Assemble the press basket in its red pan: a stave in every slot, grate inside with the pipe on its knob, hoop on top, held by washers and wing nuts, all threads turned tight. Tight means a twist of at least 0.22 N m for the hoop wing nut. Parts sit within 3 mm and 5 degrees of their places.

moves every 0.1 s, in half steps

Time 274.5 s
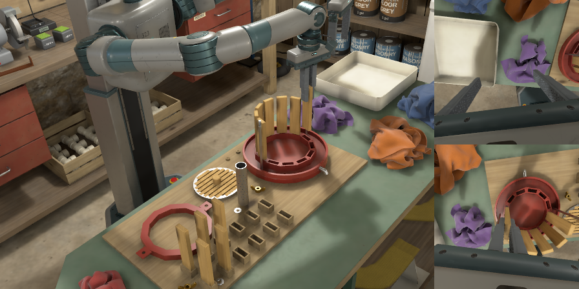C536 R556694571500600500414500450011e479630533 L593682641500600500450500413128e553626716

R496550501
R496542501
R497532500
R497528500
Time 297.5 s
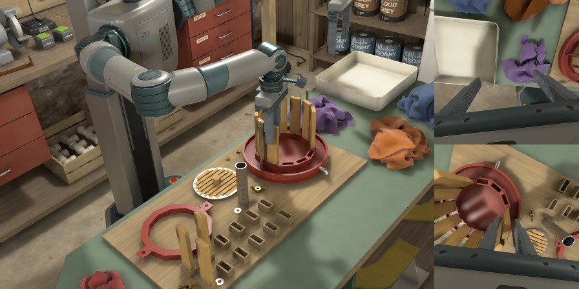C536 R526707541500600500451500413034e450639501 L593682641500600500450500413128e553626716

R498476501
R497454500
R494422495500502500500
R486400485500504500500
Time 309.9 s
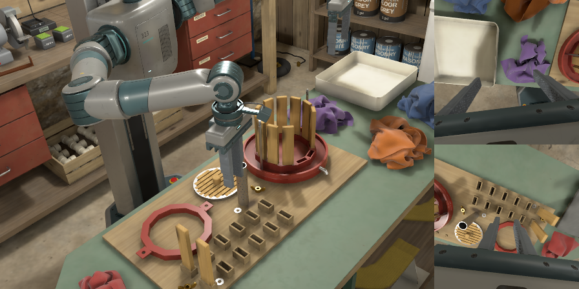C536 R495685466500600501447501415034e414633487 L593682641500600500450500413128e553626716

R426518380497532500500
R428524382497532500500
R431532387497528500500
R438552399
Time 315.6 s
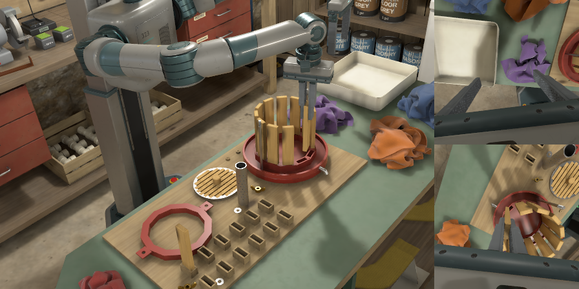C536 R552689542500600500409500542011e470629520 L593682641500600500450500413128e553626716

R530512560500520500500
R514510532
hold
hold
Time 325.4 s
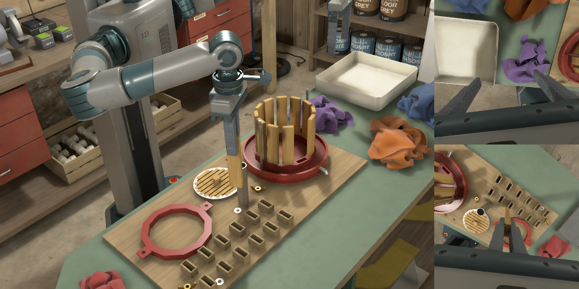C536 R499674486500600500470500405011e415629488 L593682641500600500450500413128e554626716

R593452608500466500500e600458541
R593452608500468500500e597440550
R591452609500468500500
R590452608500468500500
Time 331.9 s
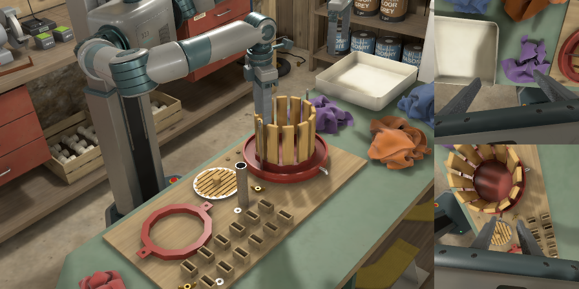C536 R516685535501600500528499404050e439622498 L593682641500600500450500413128e553626716

R353528477501524502500e381520444
R358542476501524502500e384526451
R367562479501526502500
R383582480501526502500
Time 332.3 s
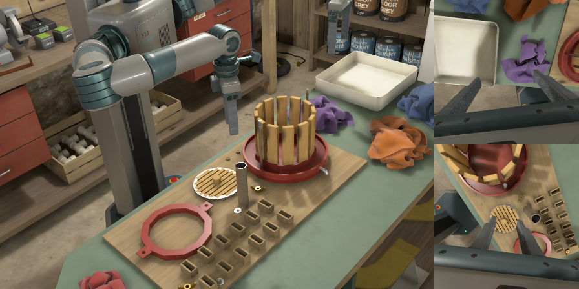C536 R494690531501600499515499401050e419626489 L593682641500600500450500413128e554626716

R409606485501526502500
R436622490502524503500
R463632497501524502500
R480630500501522502500e500558493
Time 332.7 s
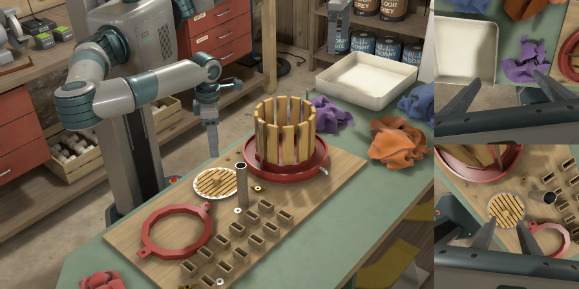C536 R482709529500600500501500400050e409636485 L593681641500600500450500413128e554626716

R491612502500518500500
R496588501500512500500
R497554502
R498526501
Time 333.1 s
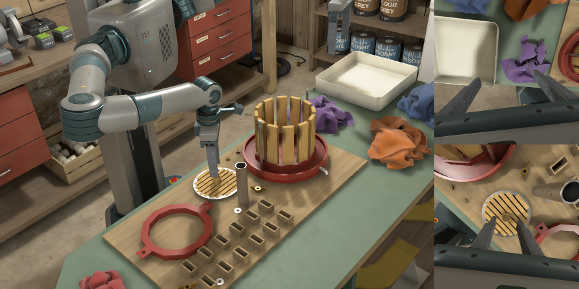C536 R481725529500600500492500400050e410643485 L593682641500600500450500413128e553626716

hold
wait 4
R500498503
R501498502
hold
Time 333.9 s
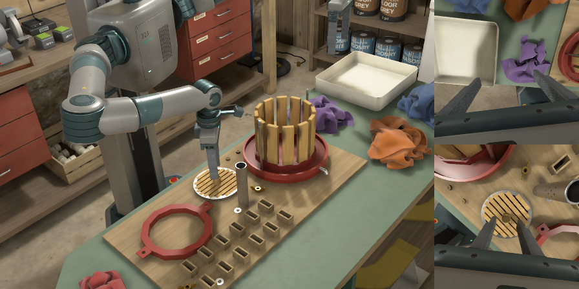C536 R481726529500600500492500400050e410643485 L593682641500600500450500413128e553626716

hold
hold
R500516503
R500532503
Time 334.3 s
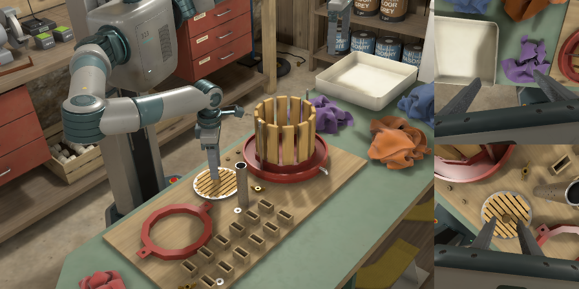C536 R481727529500600500492500400050e410644485 L593682641500600500450500413128e553626716

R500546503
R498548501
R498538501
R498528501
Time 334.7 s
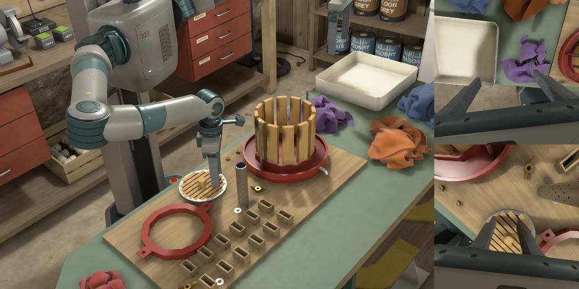C536 R481734530500600500492500400050e411648485 L593682641500600500450500413128e553626716

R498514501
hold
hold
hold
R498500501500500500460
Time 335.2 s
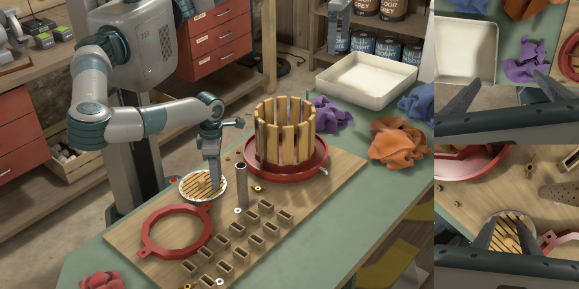C536 R481736530500600500492500400050e411649485 L593682641500600500450500413128e554626716

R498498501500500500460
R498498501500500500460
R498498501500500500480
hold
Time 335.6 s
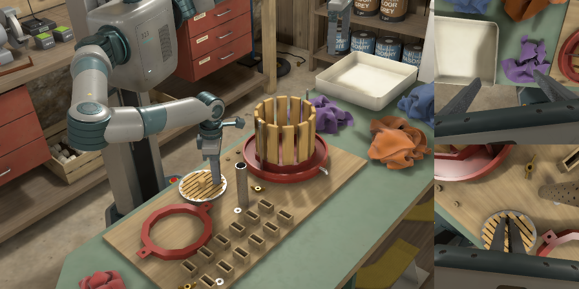C536 R481736530500600500492500400000e412649485 L593682641500600500450500413128e554626716

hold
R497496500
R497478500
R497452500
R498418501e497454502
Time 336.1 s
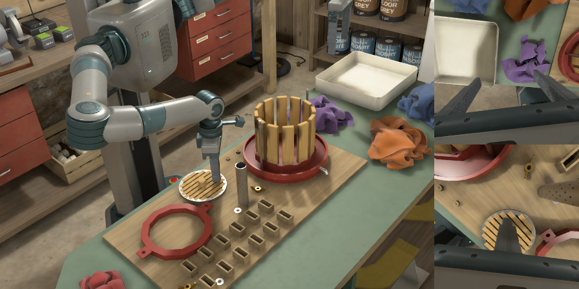C536 R481733529500600500492500400000e411648485 L593682641500600500450500413128e554626716

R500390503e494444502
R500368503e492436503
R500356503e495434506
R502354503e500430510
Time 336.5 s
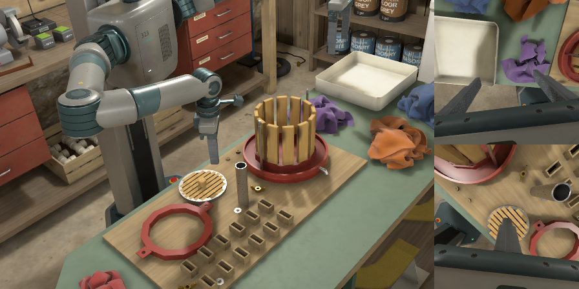C536 R481715530501600500492500400000e409638485 L593682641500600500450500413128e554626716

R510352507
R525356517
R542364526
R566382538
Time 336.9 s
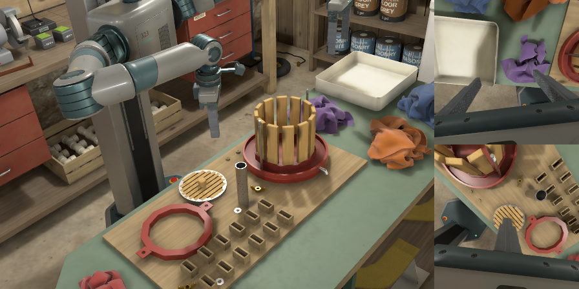C536 R485692531501600500492500400000e411627487 L593682641500600500450500413128e554626716

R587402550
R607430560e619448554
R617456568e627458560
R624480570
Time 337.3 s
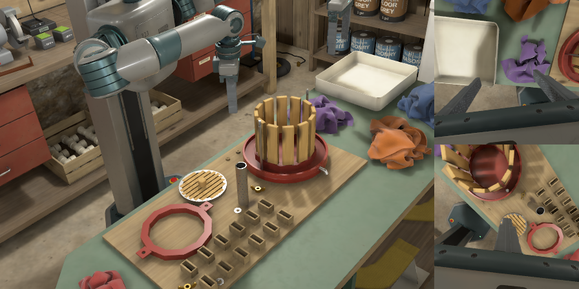C536 R498679538500600501492501400000e428618495 L593682641500600500450500413128e554626716

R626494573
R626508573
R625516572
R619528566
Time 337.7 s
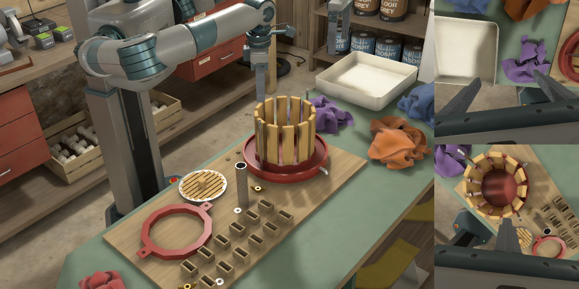C536 R521679551499600500492500400000e449616506 L593682641500600500450500413128e553626716

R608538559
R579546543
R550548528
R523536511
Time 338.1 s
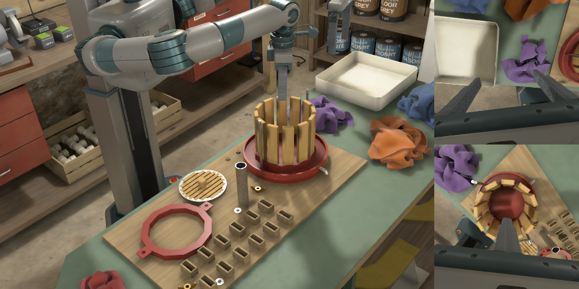C536 R536685560499600500492500400000e463620516 L593682641500600500450500413128e553626716

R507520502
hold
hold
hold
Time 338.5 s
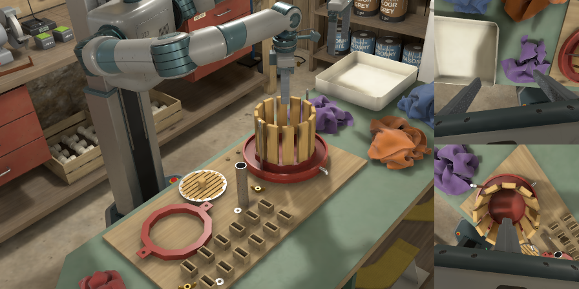C536 R537688560500600500492500400000e464622516 L593682641500600500450500413128e553626716

hold
R497498500
hold
R496498498
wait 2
R488482494500502500540
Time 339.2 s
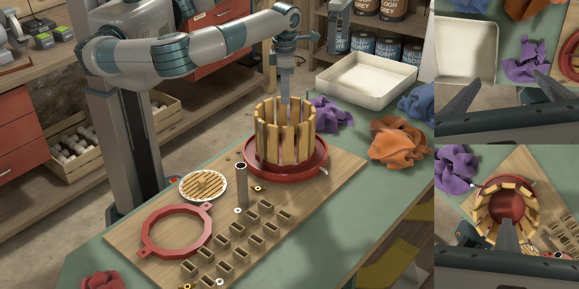C536 R537688560500600500492500400000e464622516 L593682641500600500450500413128e553626716

R476468491500502500540
R449456478500502500537
R422460466500502500500e438474456
R397478452500504500500
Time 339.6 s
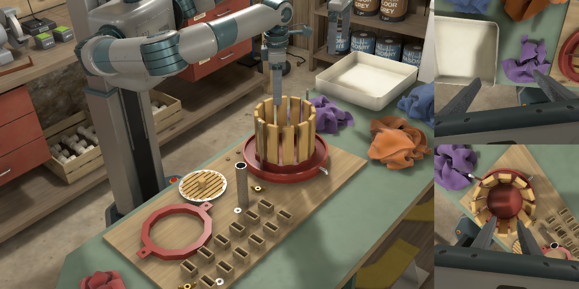C536 R531682557500600500491500400050e458618513 L593682641500600500450500413128e553626716

R384502444
R380526442500504500500
R381544444
R384556444501504502500
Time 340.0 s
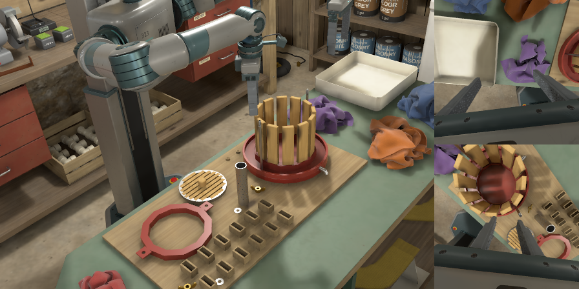C536 R511686547501600500489500401050e442619501 L593682641500600500450500413128e553626716

R385564446501504502500
R388568449501504502500
R390572449500504503500e401546451
R391574451500504503500e398542456
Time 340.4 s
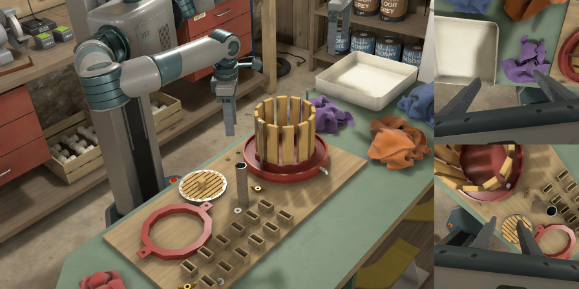C536 R493697539501600500487500401050e425626491 L593682641500600500450500413128e554626716

R394576451
R397580452500504500500
R401584454500504500500
R413592460500504500500
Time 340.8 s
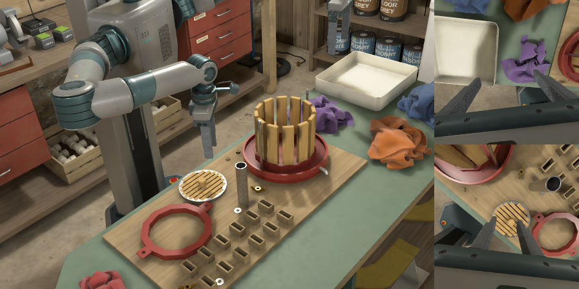C536 R477710531501600500485500401050e408634485 L593682641500600500450500413128e554626716

R430594470
R454588482
R474572492500502500500
R489546498
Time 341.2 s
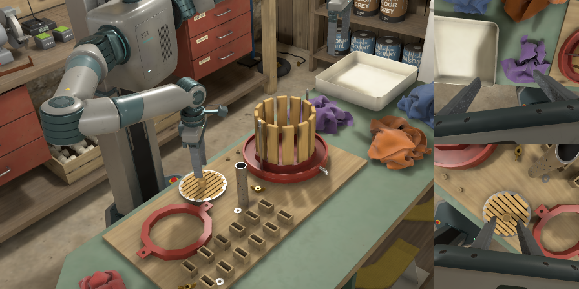C536 R470724528500600500484500401050e399643483 L593682641500600500450500413128e554626716

hold
hold
R498500501
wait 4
R501498502
hold
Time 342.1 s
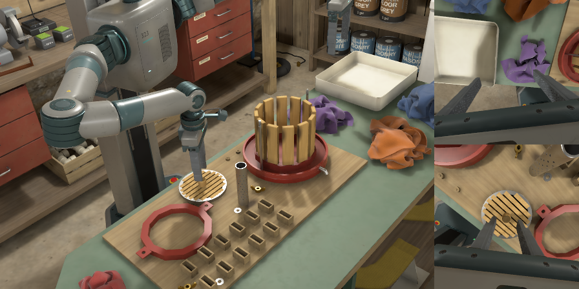C536 R470726528500600500483500401050e398644483 L593682641500600500450500413128e554626716

hold
hold
hold
R498516501e508500501
R498532501
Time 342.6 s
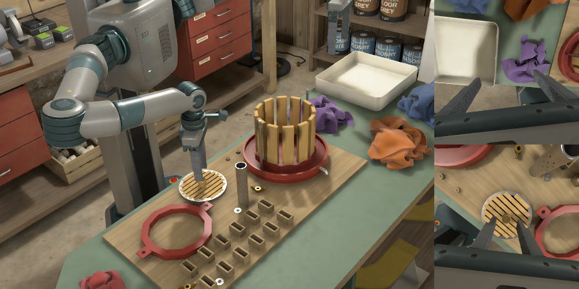C536 R470726528500600500483500401050e399644483 L593682641500600500450500413128e554626716

R498546501
R498546501
R498540501
R498528501
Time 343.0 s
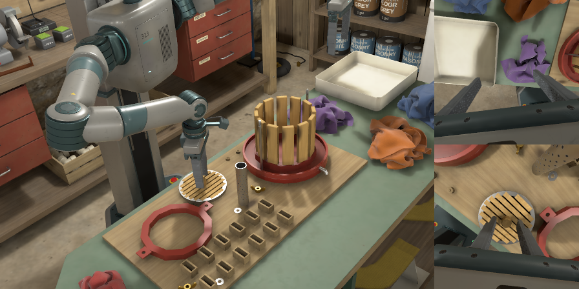C536 R470734528500600500483500401050e400647483 L593682641500600500450500413128e553626716

R498516501
hold
hold
hold
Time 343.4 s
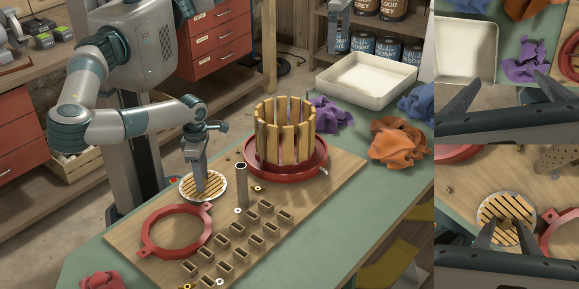C536 R470736528500600500483500401050e400648483 L593682641500600500450500413128e553626716

hold
R498498501500500500460
R498498501500500500460
R498498501500500500460
R498498501500500500476
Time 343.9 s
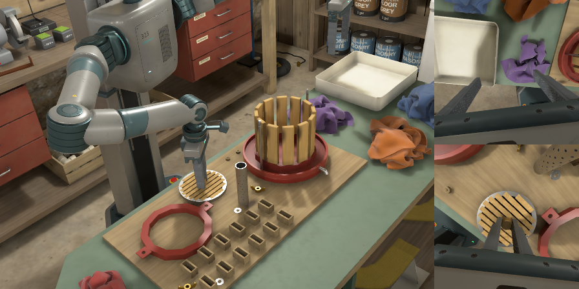C536 R470736528500600500483500401024e400648483 L593682641500600500450500413128e553626716

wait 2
R498486501
R498468501
R500438500
R498408501
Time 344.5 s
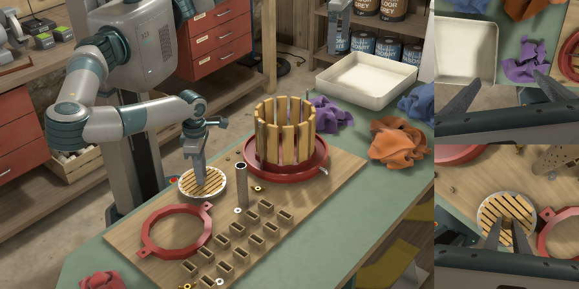C536 R470731528500600500483500401024e399647483 L593682641500600500450500413128e553626716

R500380503e492444503
R500364503e498436507
R506358505e507430510
R517358510
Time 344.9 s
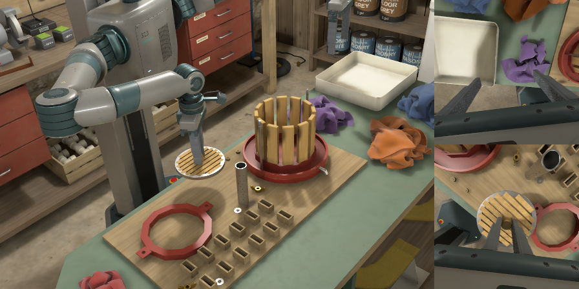C536 R471710528501600500483500401024e398637484 L593682641500600500450500413128e554626716

R534364519
R553372528
R573386538
R591402545e605434534
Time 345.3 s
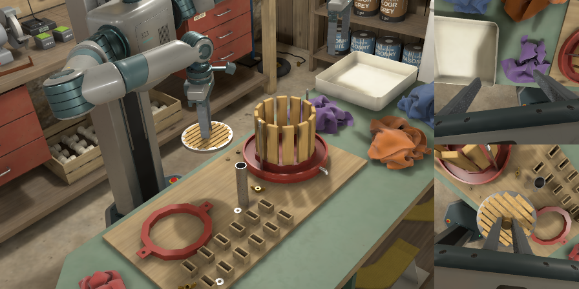C536 R479690532500600500483500401024e405627486 L593682641500600500450500413128e554626716

R604420553
R613438558
R621454562
R624468563
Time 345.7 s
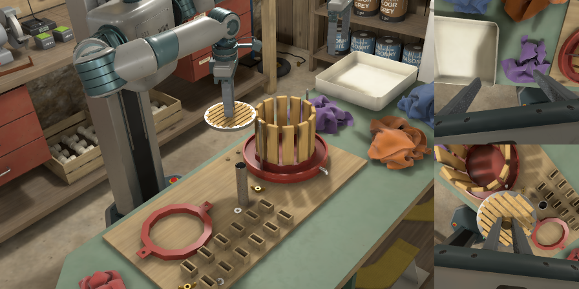C536 R498680541499600500483500401024e424618493 L593682641500600500450500413128e554626716

R626480563
R626486563
R628492565e624490577
R626498563e620496581
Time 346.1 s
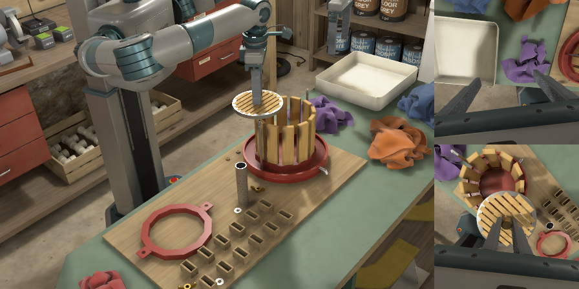C536 R519678551499600500483500401024e445616504 L593682641500600500450500413128e554626716

R618512559e612504581
R604528553
R579544539
R549552523
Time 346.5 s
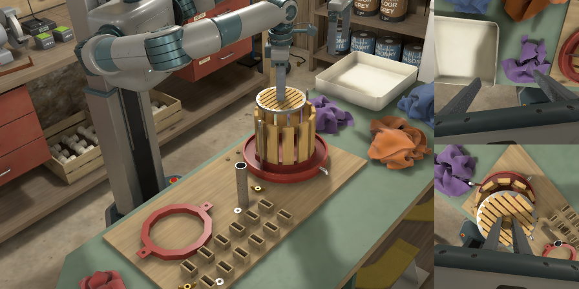C536 R535683559499600500483500401024e461617515 L593682641500600500450500413128e553626716

R523546511
R506528501
hold
hold
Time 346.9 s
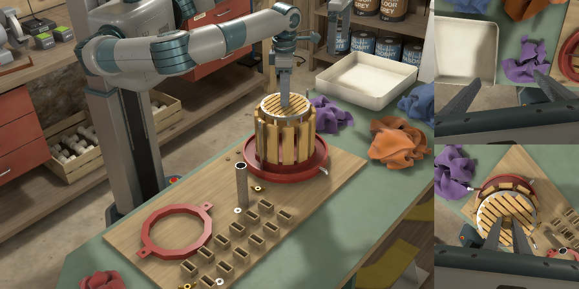C536 R537688560500600500483500401024e463620517 L593682641500600500450500413128e553626716

R497498500
hold
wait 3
R494496499
hold
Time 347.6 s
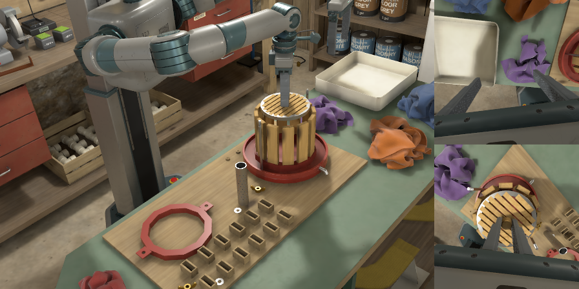C536 R537688560500600500483500401024e463620517 L593682641500600500450500413128e553626716

hold
R496496498
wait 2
R497512500
R497528500
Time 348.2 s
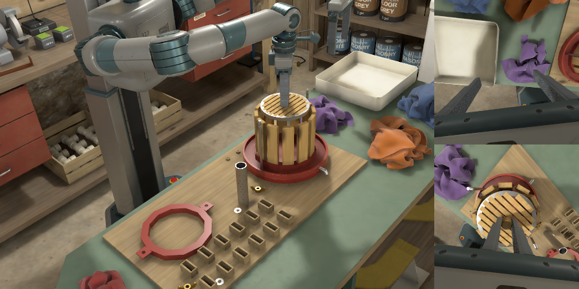C536 R537689560500600500483500401024e463620516 L593682641500600500450500413128e553626716

R496550501
R496564498
R496580498
R497592500
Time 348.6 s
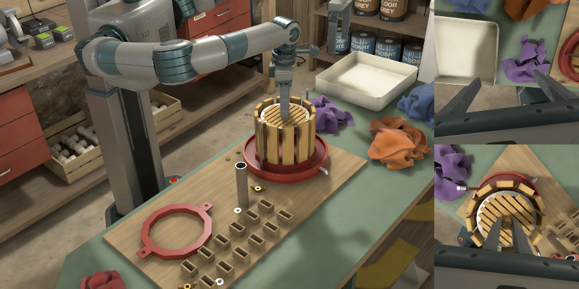C536 R537699560500600500483500401024e464625515 L593682641500600500450500413128e553626716

R496600501
R496602501
R497596500
R497586500
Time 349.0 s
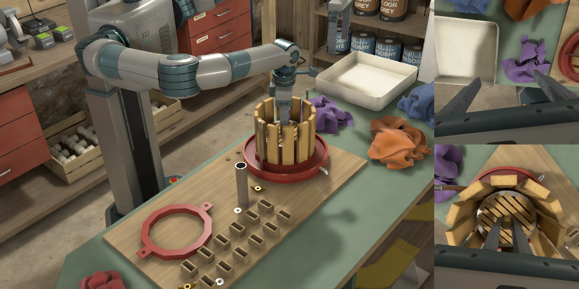C536 R537716560500600500483500401024e465635514 L593682641500600500450500413128e553626716

R497570500e510538503
R497558500
R497546500
R496538501
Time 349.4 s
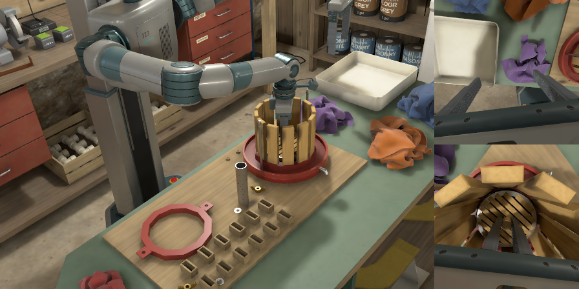C536 R537726560500600500483500401024e467640514 L593682641500600500450500413128e553626716

R497530500
R497524500
R497518500
R497514500
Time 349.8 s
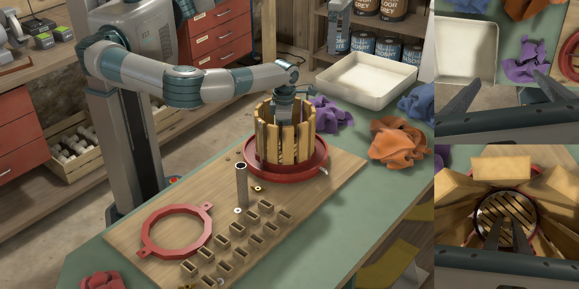C536 R537730560500600500483500401024e467643514 L593682641500600500450500413128e553626716

hold
hold
hold
R497500500500500500532
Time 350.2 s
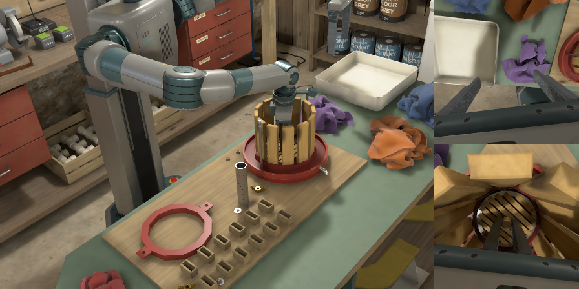C536 R537731560500600500483500401029e467644514 L593682641500600500450500413128e553626716

hold
hold
hold
R497494500
R497478500
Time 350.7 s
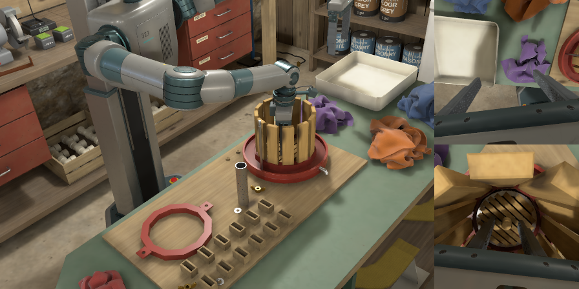C536 R537731560500600500483500401056e467644514 L593682641500600500450500413128e553626716

R497454500
R497422500
R497394500
R497372500
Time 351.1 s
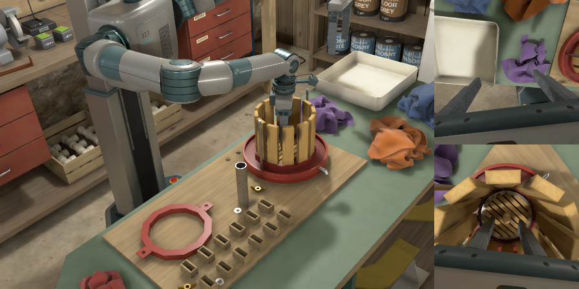C536 R537719560500600500483500401056e466638514 L593682641500600500450500413128e553626716

R496362498
R494366495
R488378487
R471396464e468444487
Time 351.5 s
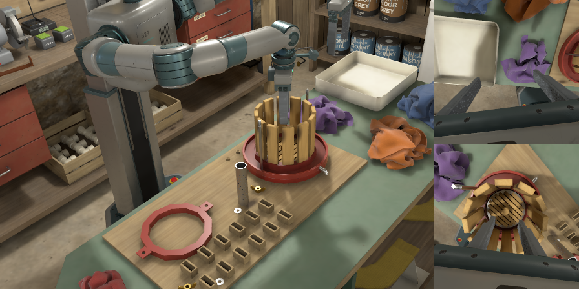C536 R536698559500600500483500401056e464627514 L593682641500600500450500413128e553626716

R455414439
R436432413
R425448399
R419460388
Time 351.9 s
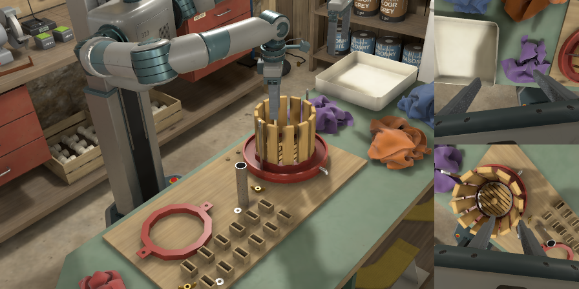C536 R528688548500600500483500401056e453621507 L593682641500600500450500413128e554626716

R417470385
R416482383
R415494381
R417514385e403520450
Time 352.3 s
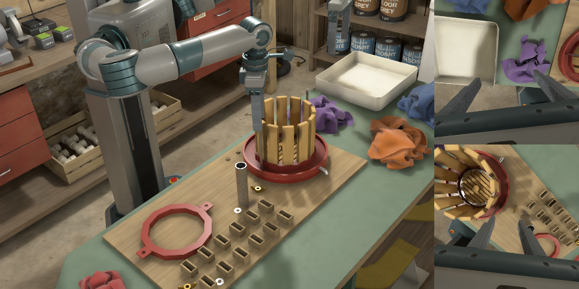C536 R514685527501600500483500401056e436622497 L593682641500600500450500413128e553626716

R419536391
R427560402
R438576416
R456578441
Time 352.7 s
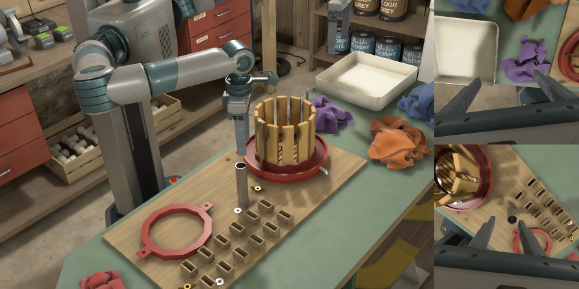C536 R503694511500600500483500401056e421627490 L593682641500600500450500413128e553626716

R472568466
R486544485
hold
R497506500
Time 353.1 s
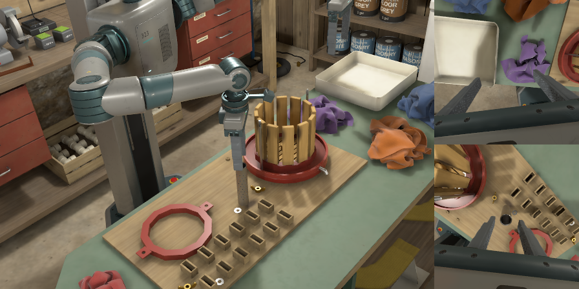C536 R501702508500600500483500401056e417632488 L593682641500600500450500413128e553626716

hold
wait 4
R500498503
hold
hold
